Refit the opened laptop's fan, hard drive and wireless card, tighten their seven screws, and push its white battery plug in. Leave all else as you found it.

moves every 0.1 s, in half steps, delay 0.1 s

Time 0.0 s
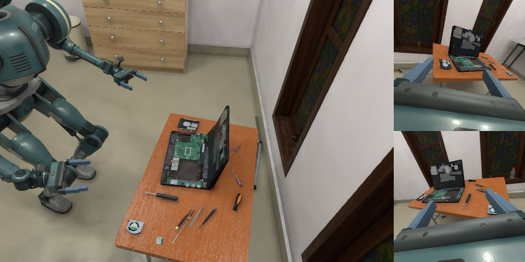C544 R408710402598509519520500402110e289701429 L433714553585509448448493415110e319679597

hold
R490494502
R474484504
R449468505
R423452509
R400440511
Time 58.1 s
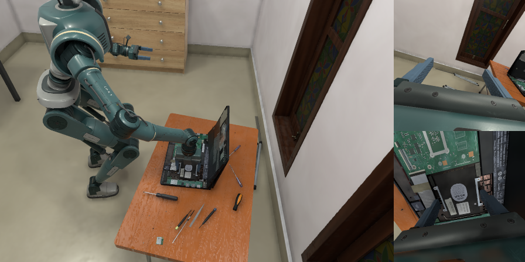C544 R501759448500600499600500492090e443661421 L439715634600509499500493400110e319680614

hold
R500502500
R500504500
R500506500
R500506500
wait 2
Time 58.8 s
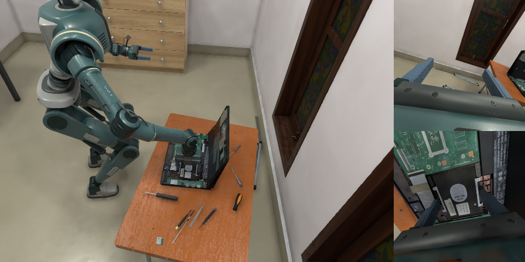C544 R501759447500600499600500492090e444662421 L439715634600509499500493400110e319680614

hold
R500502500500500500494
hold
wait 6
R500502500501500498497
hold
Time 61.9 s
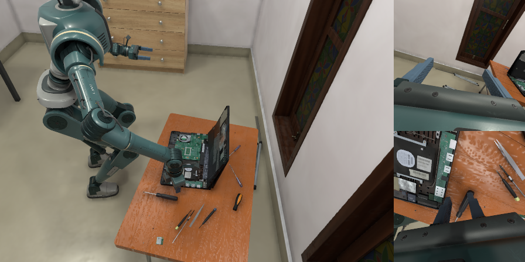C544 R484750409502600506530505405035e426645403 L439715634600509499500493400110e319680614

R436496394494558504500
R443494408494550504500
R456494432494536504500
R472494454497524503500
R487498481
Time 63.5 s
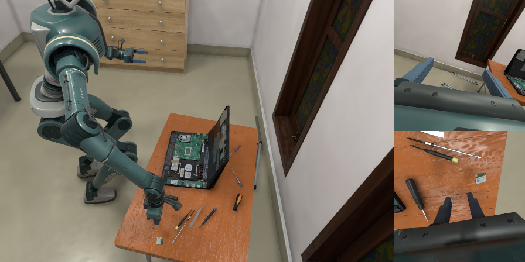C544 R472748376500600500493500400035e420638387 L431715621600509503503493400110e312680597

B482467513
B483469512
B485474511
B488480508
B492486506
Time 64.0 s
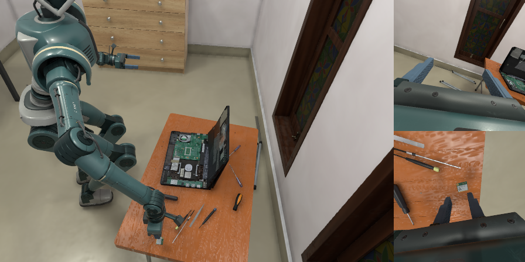C544 R473749363500600501497501400035e422638372 L422715607599509507508493401110e304680578

hold
hold
hold
hold
hold
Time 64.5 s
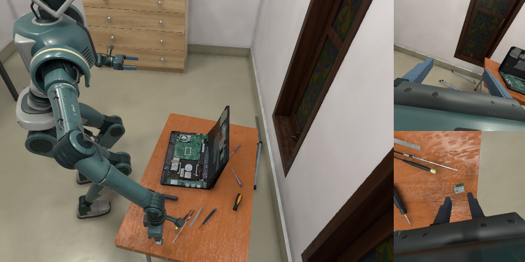C544 R473749362500600501497501400035e422638371 L422715606599509507508493401110e304680576

hold
R500512500
R500526500
R499542502
R502552501
R500552500
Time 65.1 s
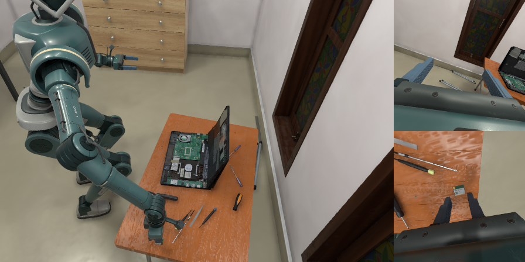C544 R473755362500600501497501400035e424645373 L422715606599509507508493401110e304680576

R500544500
R501530498
R502520501
R500510500498500499500
R500504500
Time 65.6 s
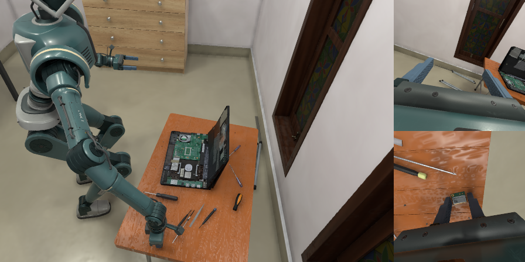C544 R474763362500600501497501400035e425651375 L422715606599509507508493401110e304680576

hold
hold
R500504500500500500495
hold
R501502498498500499495
hold
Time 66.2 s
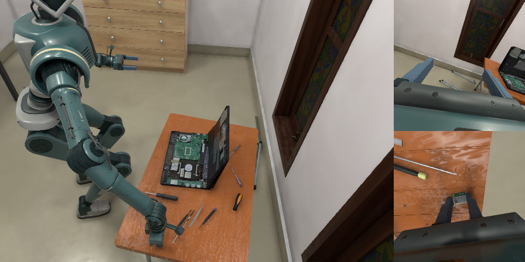C544 R474763363500600500497500400030e425651375 L422715606599508507508493401110e304680576

R501502498500500500495
hold
hold
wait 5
R500500500
R500498500
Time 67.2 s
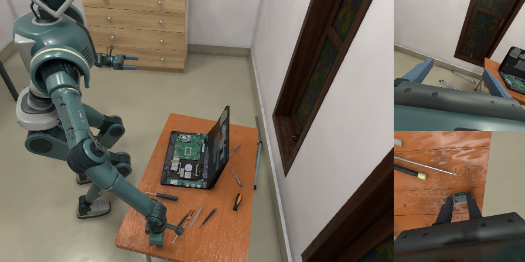C544 R474763362500600500497500400030e425651375 L422715606599509507508493401110e304680576

R500496500
R500494500
R500494500
R500494500
R500492500
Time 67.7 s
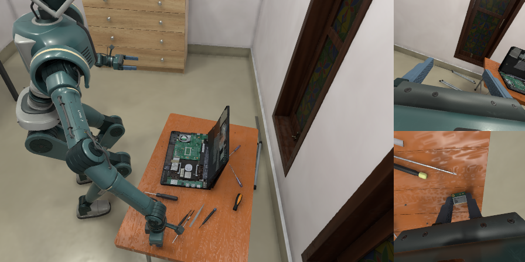C544 R474762362500600500497500400030e425650375 L422715606599509507508493401110e304680576

hold
hold
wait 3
R499500502
hold
R500500500
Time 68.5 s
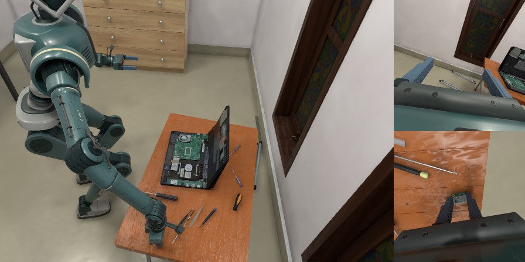C544 R474761363500600500497500400030e425649375 L422715606599509507508493401110e304680576

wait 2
R500496500
R500492500
R500480500
R501470503
R509462513505498494500
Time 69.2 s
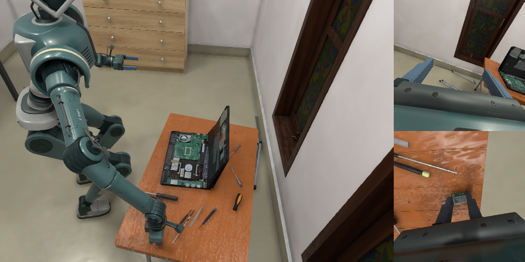C544 R474758363500600500497500400030e424646373 L422715606599509507508493401110e304680576

R519460531510494483500
R536466561520486465500
R551474585528482453500
R550484582526486453500
R545490569522492457500
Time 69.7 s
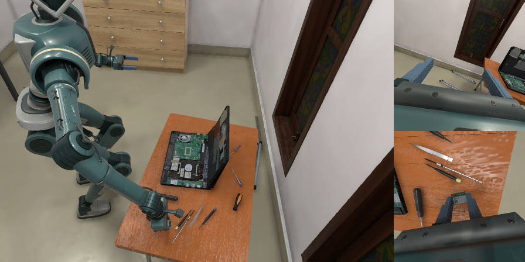C544 R483750378529594519510517402030e421638370 L422715606599509507508493401110e304680576

R542492563518494460500
R539492564516494461500e479532497
R537490563511498461500
R536488561509506462500
R536486556506512463500
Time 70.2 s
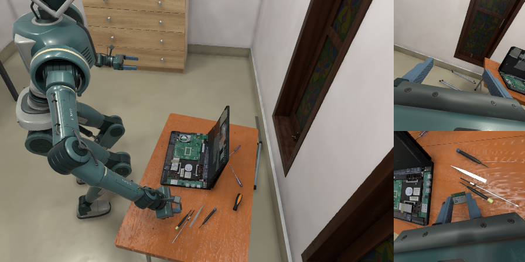C544 R493748394558576530518524405030e414647370 L422715606599509507508493401110e304680576

R535482549503514464500
R534484551501520465500
R532488565492540470500
R524496577482556485500e447634577
R502508578479554517500e505592566
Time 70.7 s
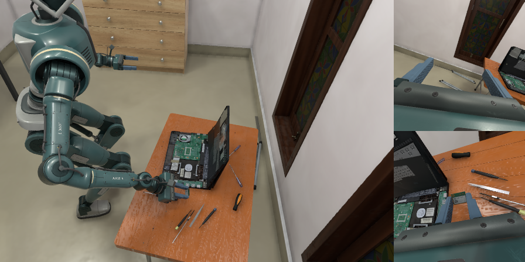C544 R501745410580559505495516401030e397675380 L422715606599509507508493401110e304680576

R479522574480544544500e554552551
R453534578485524570500e581524539
R435538585495504588500e587514540
R428530581507486591500e580508537
R432522577515476584500e567508537
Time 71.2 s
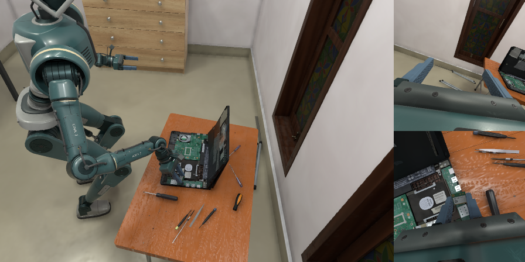C544 R489752432532594488478495403030e414683391 L422715606599509507508493401110e304680576

R448510560517478563500e548506531
R466504540514484542500e531504523
R481502518508490521500e514502513
hold
hold
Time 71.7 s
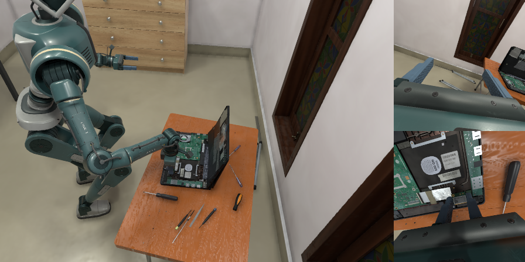C544 R481753441500600500493500400030e422685397 L422715606599509507508493401110e304680576

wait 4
R501502498
hold
hold
hold
R503506499
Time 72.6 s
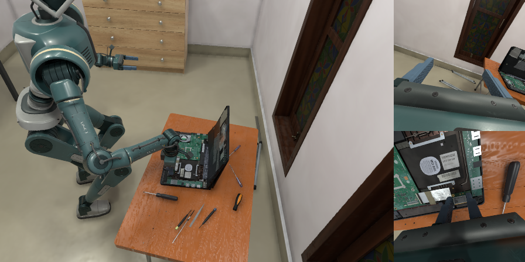C544 R481753441500600500493500400030e421685397 L422715606599509507508493401110e304680576

R504512500
R506518501500502500500
R507522499
R504522500
R503520499
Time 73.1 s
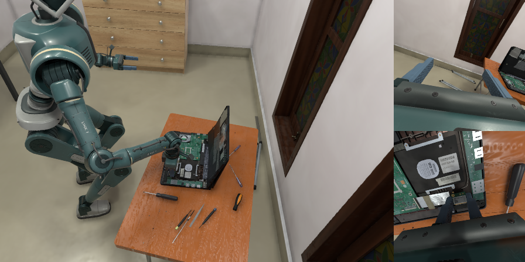C544 R483758441500600500492500400030e422686399 L422715606599509507508493401110e304680576

R503514499
R502508501
hold
hold
hold
R497506501
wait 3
R497504501
R497502501
hold
R497502501
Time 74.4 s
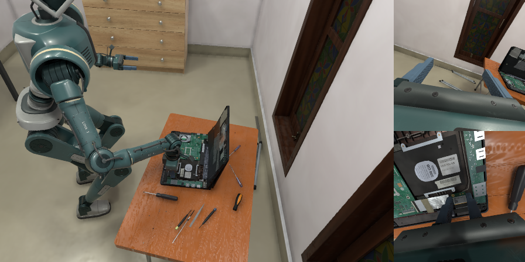C544 R483759441501600500492500400030e422686399 L422715606599509507508493401110e304680576

hold
hold
R497502501
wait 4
R498504499
R498506499 L500502500
L500504500
hold
R498506499
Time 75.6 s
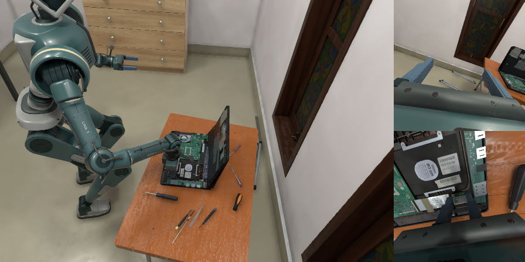C544 R483759441501600500492500400030e422686399 L422716606599508507508493401110e304680575

hold
hold
R498506499500500500510
R498506499500500500503
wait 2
R499506497497500501500
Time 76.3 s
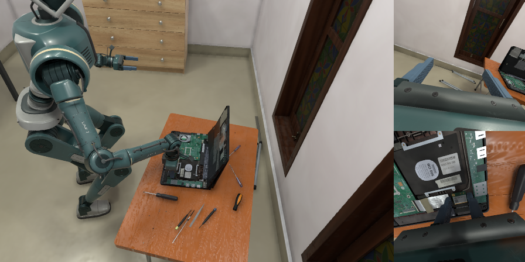C544 R483760441501600501492501400033e422686399 L422716606599508507508493401110e304680575

hold
R499504497
R499502497
R498496499
R498484499
R500476500
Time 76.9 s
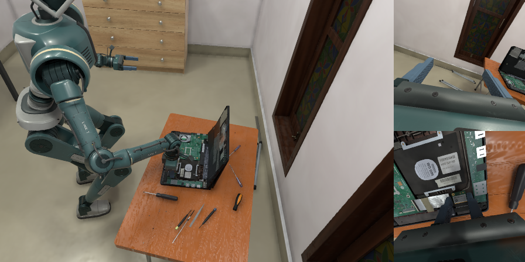C544 R482758441500600500492500400033e422686399 L422716606599509507508493401110e304680576

R501474498
R500478500
hold
hold
hold
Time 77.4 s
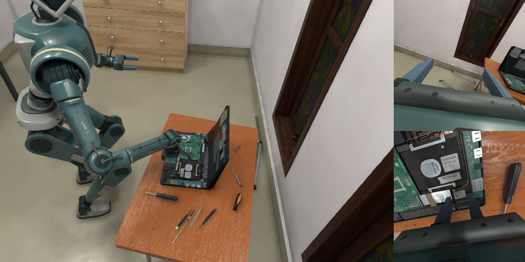C544 R482754441501600500492500400033e422685397 L422716606599509507508493401110e304680576

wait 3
R501500503
hold
R500500500
hold
hold
R500490500
R500480500
